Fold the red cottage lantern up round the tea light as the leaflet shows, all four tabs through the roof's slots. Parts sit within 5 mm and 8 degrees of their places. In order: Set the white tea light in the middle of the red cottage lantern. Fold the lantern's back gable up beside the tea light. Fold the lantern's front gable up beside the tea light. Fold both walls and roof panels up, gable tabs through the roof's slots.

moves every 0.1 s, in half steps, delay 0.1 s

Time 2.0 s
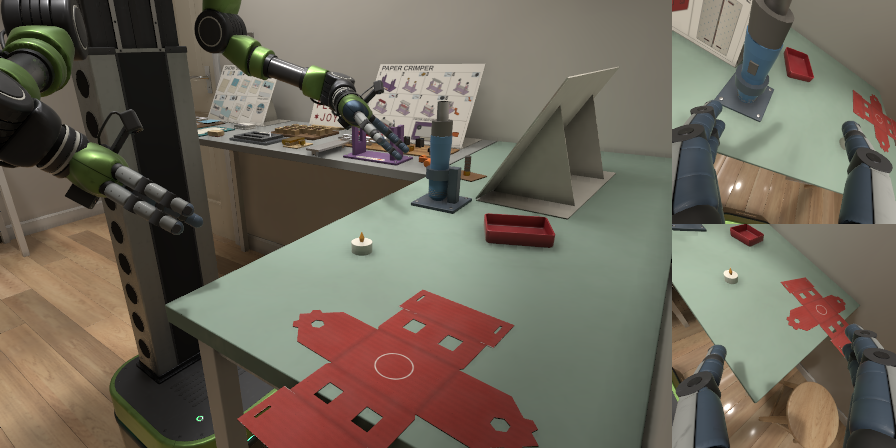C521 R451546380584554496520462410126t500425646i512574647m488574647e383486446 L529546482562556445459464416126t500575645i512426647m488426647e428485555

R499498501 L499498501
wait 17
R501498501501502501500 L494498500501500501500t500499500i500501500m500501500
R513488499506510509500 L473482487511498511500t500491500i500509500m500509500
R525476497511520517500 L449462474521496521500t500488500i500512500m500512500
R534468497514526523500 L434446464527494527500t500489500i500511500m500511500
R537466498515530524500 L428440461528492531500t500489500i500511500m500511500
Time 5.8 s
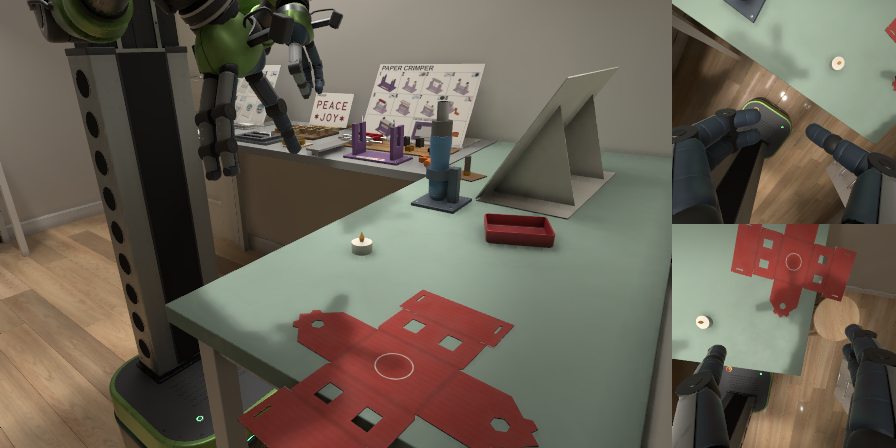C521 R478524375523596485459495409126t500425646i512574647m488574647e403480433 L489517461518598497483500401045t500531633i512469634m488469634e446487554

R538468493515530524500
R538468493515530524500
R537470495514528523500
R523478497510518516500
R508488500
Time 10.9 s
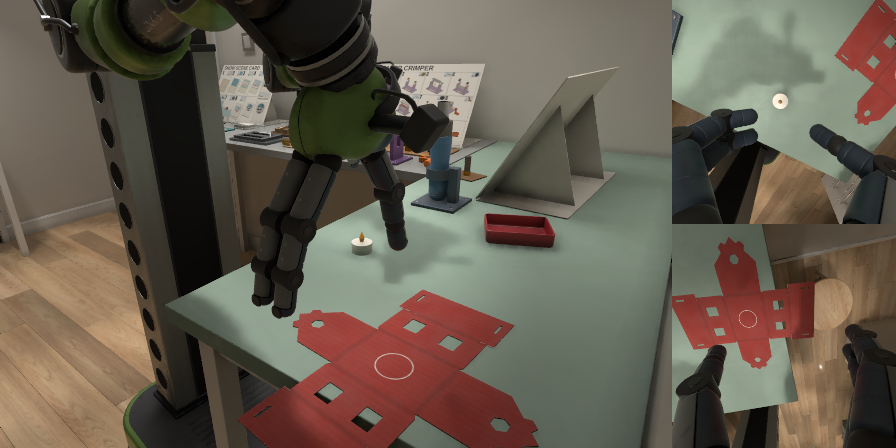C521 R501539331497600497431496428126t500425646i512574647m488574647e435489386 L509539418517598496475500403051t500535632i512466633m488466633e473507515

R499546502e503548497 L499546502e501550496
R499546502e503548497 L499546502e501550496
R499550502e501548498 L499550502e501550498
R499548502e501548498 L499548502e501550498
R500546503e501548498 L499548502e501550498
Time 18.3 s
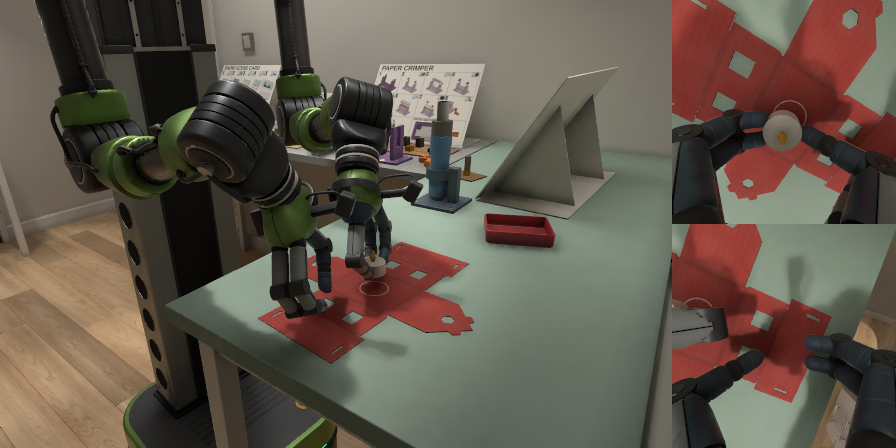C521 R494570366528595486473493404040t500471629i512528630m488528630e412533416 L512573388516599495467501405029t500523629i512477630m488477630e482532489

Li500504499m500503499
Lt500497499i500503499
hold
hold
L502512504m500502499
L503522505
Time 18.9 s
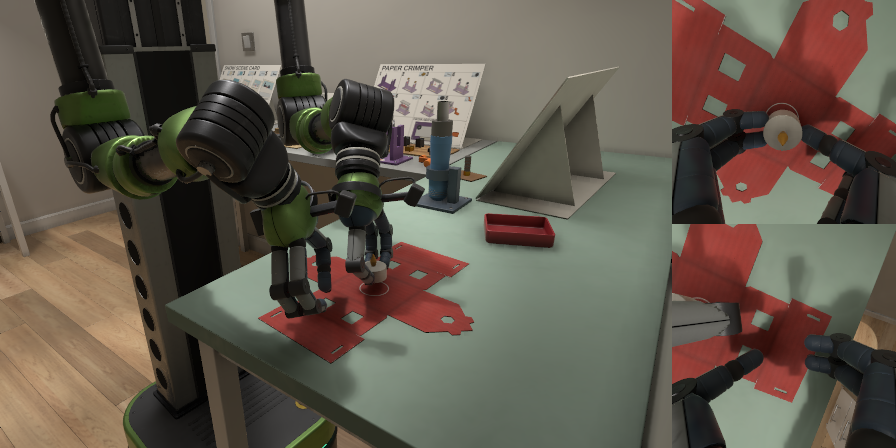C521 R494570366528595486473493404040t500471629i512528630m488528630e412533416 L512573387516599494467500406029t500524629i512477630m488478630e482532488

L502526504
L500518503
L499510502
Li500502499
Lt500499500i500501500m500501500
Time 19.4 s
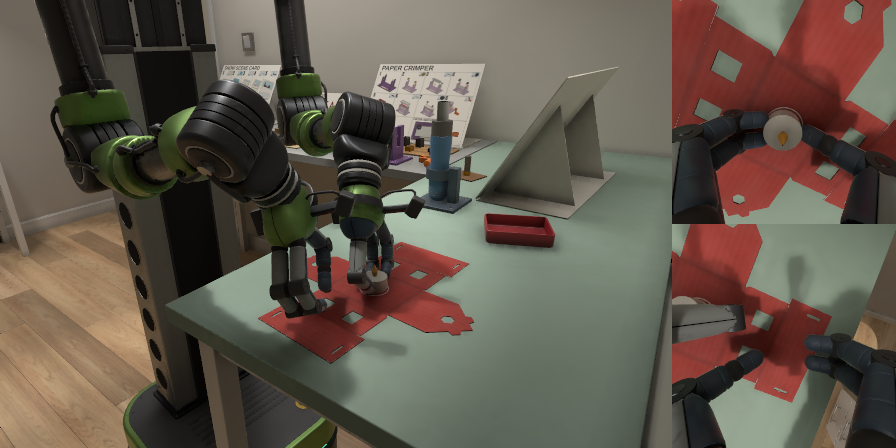C521 R494570366528595486473493404040t500471629i512528630m488528630e412533416 L512577387516599494467500406029t500524629i512477630m488478630e482532489

Lt500501500i500499500m500499500
Lt500502500i500498500m500498500
Lt500504500i500497500m500496500
Lt500504500i500496500m500495500
Lt500505500i500496500m500494500
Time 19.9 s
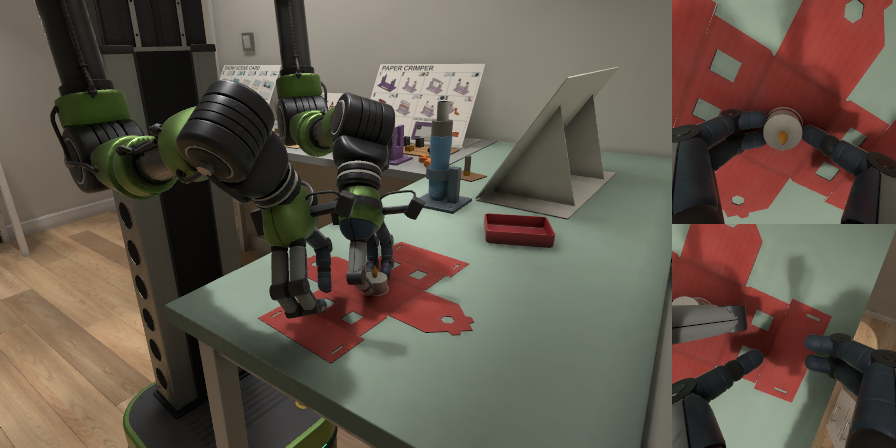C521 R494570366528595486473493404040t500471629i512528630m488528630e412533416 L512577387516599494467500406032t500525629i512475630m488477630e482532489

Lm500494500
Li500498500m500495501
Lm500496501
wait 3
Lm500499501
hold
hold
L500492503m500500501
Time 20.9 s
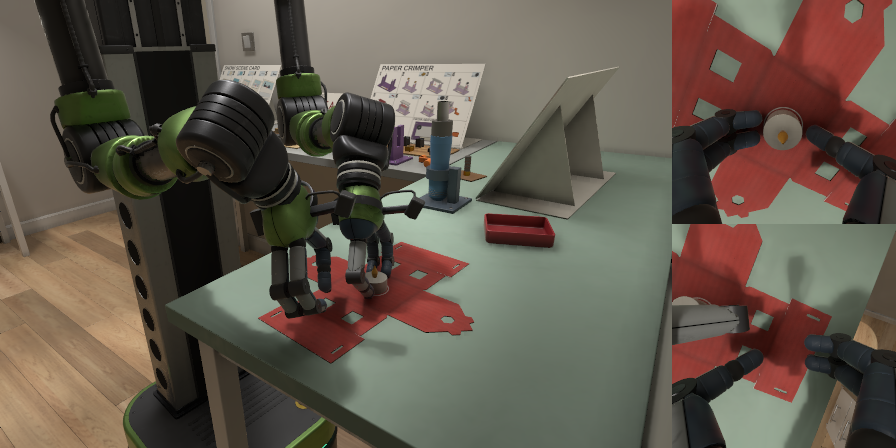C521 R494570366528595486473493404040t500471629i512528630m488528630e412533416 L512577387516599494467500406043t500531629i512471630m488469630e482532489

R499502502 L500480503
R499520502 L499466502
R499538502 L504458495500502500500t500498500i500501500m500503500
R499542502 L527464475497512503500t500498499m500502499
R499532502 L556478451493524508500t500499500m500503499
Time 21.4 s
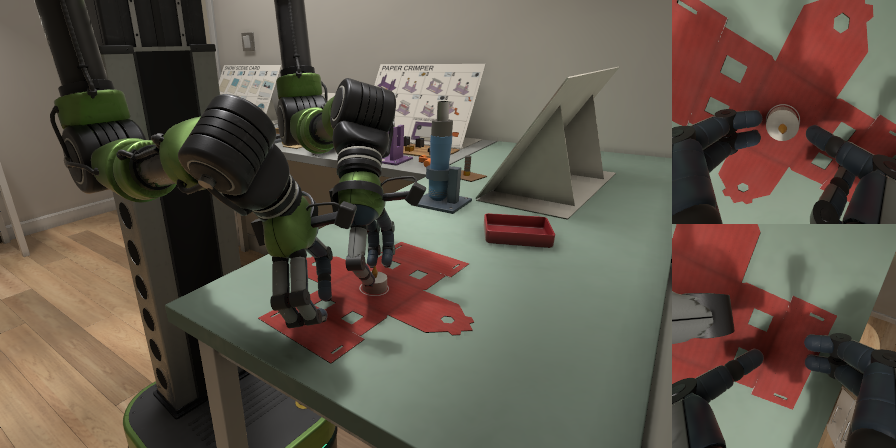C521 R494574366528595486473493404040t500471629i512528630m488528630e412533416 L513572387516599494466500406042t500530629i512471630m488470631e482532488

R499518502 L576496434491534511500t500498499i500502499
L584508428491536511500t500500501i500501500m500501500
L586514426489536509500
L584516428488536511500
Rt500499501 L583518426488536511500
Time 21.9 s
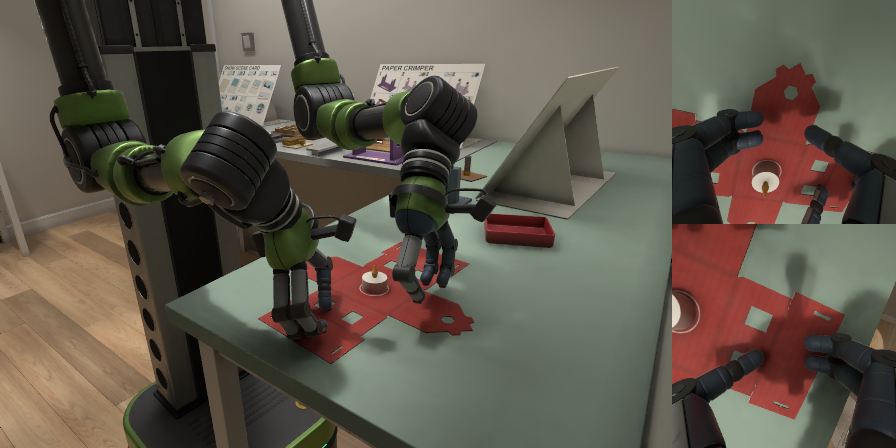C521 R494577366528595486473494404039t500471629i512528630m488528630e411533416 L528572373507599486446492416040t500529629i512472630m488472630e494526472

L579518431489534509500
Rt500499502 L553518451492522506500
L524520478
L504516498
Rt500499502
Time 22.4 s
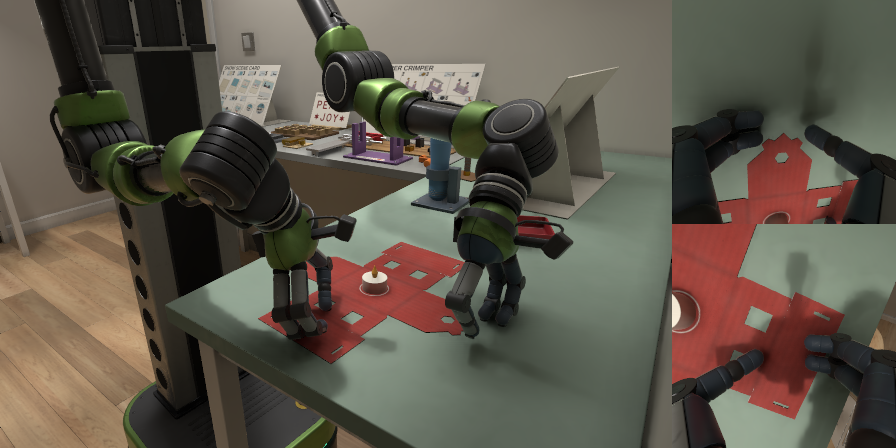C521 R494577366528595486474494404039t500471629i512528630m488528630e411533416 L542577359496598479430483430040t500529630i512472630m488472630e510511455

hold
R500504500 Lm500499501
hold
hold
Lm500498502
Rt500498501
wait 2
L492502501
R500506500t500498502 L486500501m500498502
L482502503m500498502
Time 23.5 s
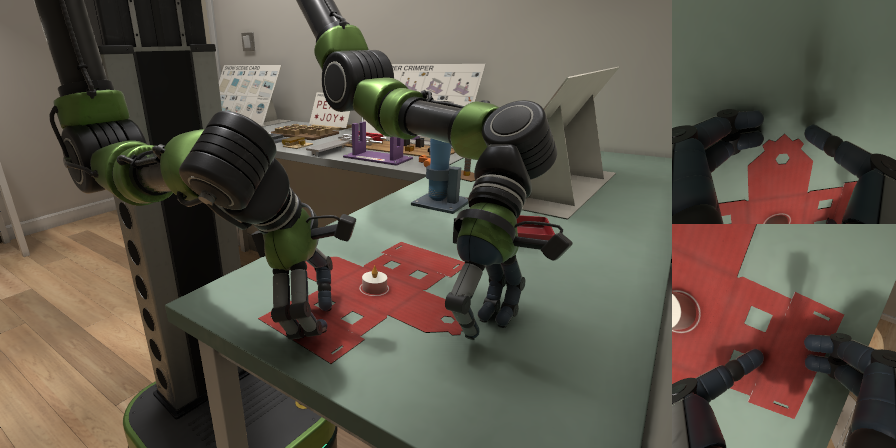C521 R494577366528595486474494404040t500471629i512528630m488528630e411533416 L542577359497598479430483430039t500529630i512472630m488473630e510511455

L483502501
L487502502
L492500501
L493500502
L495498503
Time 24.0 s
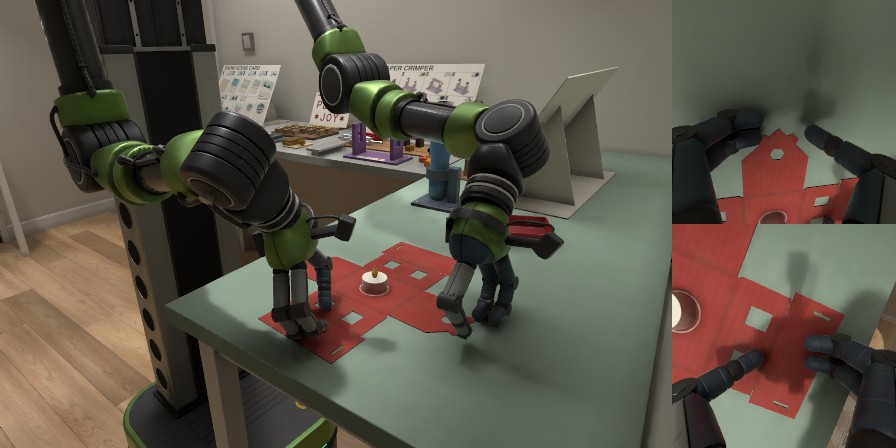C521 R494577366528595486474494404039t500471629i512528630m488528630e412533416 L540577359497598479430483430040t500529630i512472630m488471631e508512456

L495494503m500501500
L495490503
Rt500497502 L495482503m500503499
L495474503
L493468505m500504499
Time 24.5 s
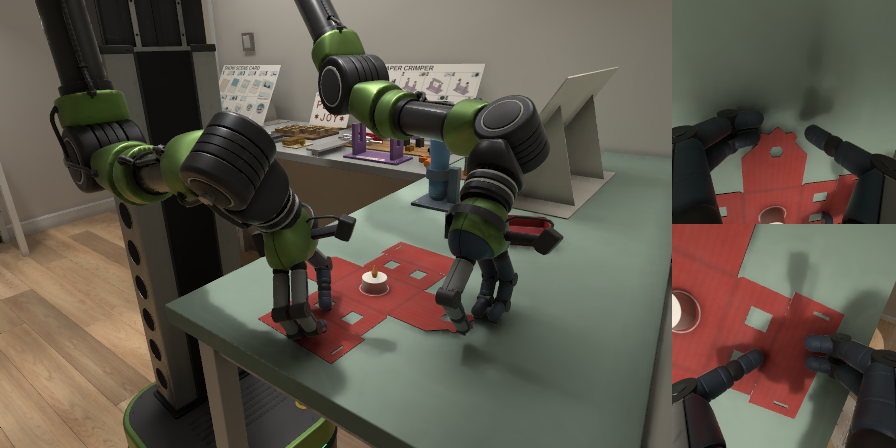C521 R494577366528595486474494404039t500471629i512528630m488528630e411533416 L540575359497598479430483430041t500529630i512472630m488469632e508513456

L491464508m500504498
L488462511m500505498
L484462512m500505498
L481464515502500501500
L479466519m500505499
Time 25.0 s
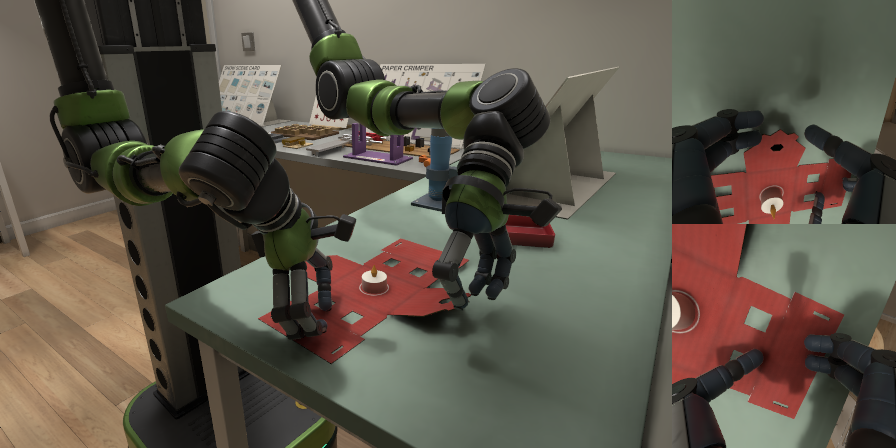C521 R494577366528595486474494404040t500471629i512528630m488528630e411533416 L538567361497598479430483430040t500529630i512472630m488471631e506515459

L476468519
L474470520m500504499
L472474523
L471478525
L468480528
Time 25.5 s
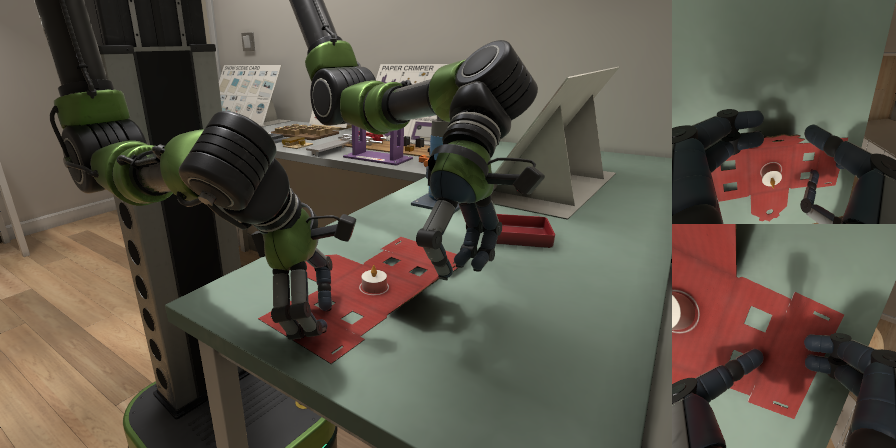C521 R494577366528595486474494404040t500471629i512528630m488528630e411533416 L534560365497598479430483431039t500529630i512472630m488473630e503518462

L467482529499500502500
L464484532496500505500m500501501
L461488535493500508500
L460492537492502509500m500500502
L459498538492502509500
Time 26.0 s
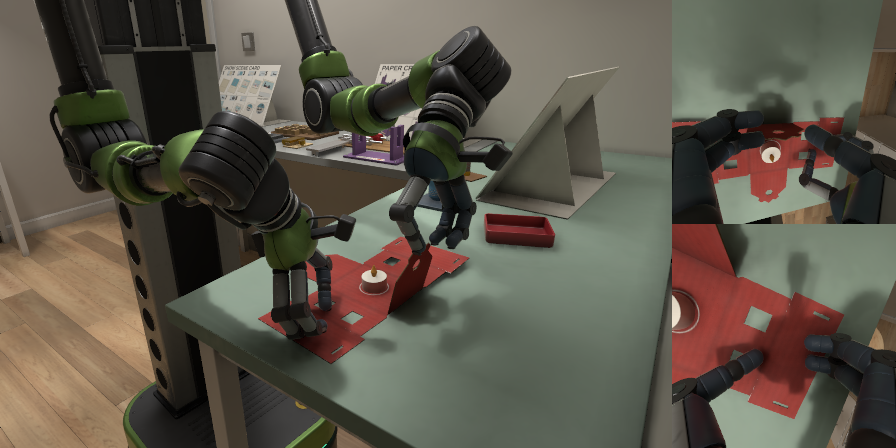C521 R494577366528595486474494404040t500471629i512528630m488528630e412533416 L527555371495597477430480431039t500529630i512472630m488474629e499523469

L457504540491502511500m500500502
L456512539491500511500m500500502
L456520539492500509500
L456528536495502506500m500499502
L459536528495506506500
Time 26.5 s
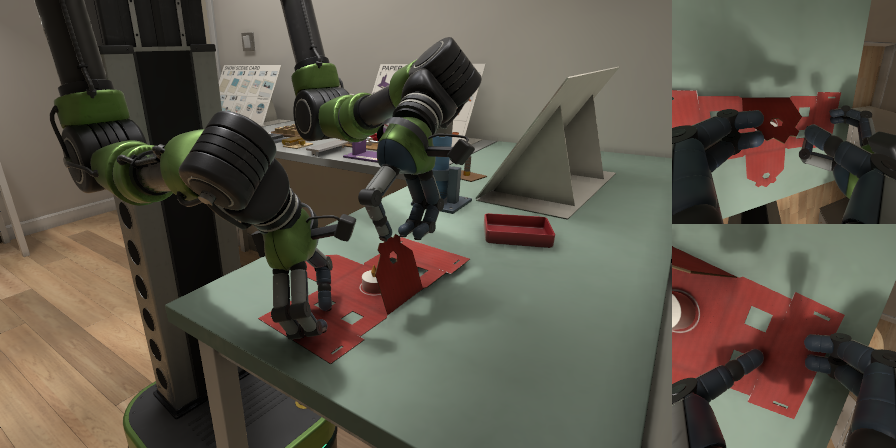C521 R494577366528595486474494404039t500471629i512528630m488528630e412533416 L518556380488595471431471434039t500529630i512472630m488473630e493528479

L465540522495512506500
L470540516492516509500
L475532513491518511500
L479524509491516511500m500500499
L485516505493514508500
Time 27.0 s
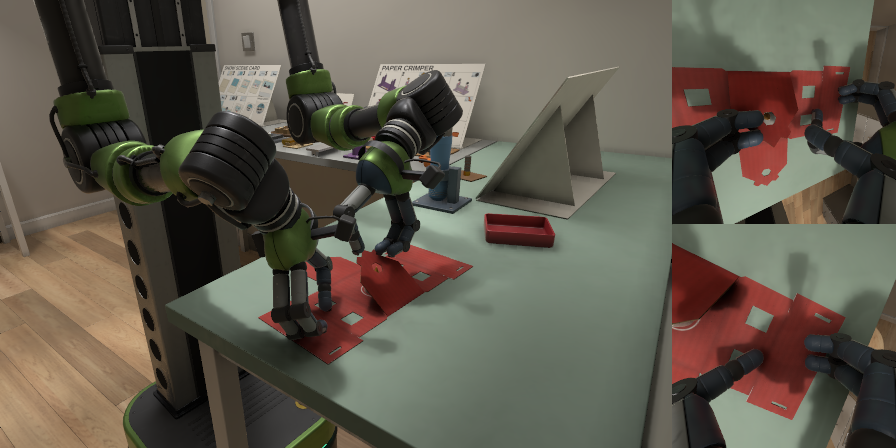C521 R494577366528595486474494404040t500471629i512528630m488528630e412533416 L511563385481593468428465440040t500529630i512472630m488472632e489531486

L492510503496508505500
L496506502
hold
hold
hold
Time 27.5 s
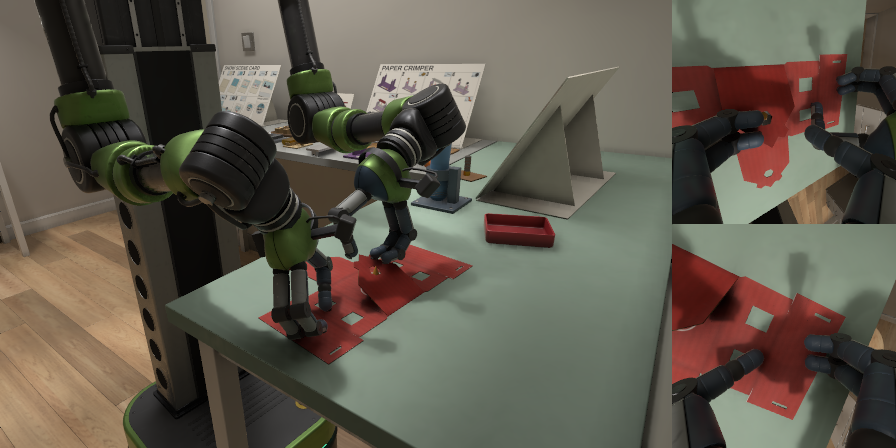C521 R494577366528595486474494404039t500471630i512528630m488528630e412533416 L509565385475591466425460448039t500529630i512472630m488473629e490531486

Rt500496503 Lm500498502
hold
Lm500498503
hold
Lm500498503
Rt500496502 Lm500497503
hold
L498504499499502502500
L500506497499506502500
Lm500497503
L501504498500502500500
Lm500496503
